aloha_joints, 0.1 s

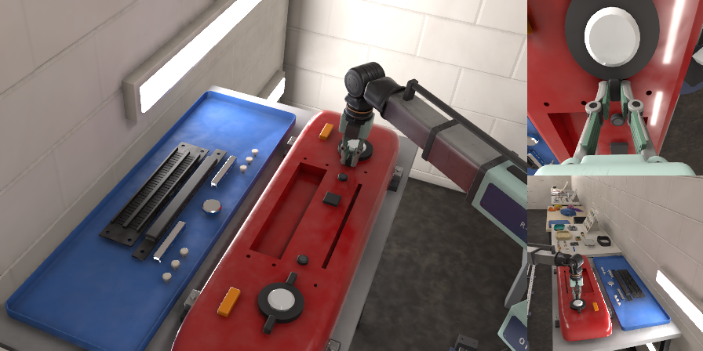R joints 83 93 111 113 0 -94 -124, 139 -677 84, 0 0 -100, -66 75 0, 13. Torso joints 651. Base. Camera 917 268 1006, -38 -67 -64, -89 45 6
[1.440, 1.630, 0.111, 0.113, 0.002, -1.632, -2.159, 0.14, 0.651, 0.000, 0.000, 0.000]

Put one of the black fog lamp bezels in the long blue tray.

[1.440, 1.633, 0.111, 0.113, 0.001, -1.635, -2.159, 0.00, 0.651, 0.000, 0.000, 0.000]
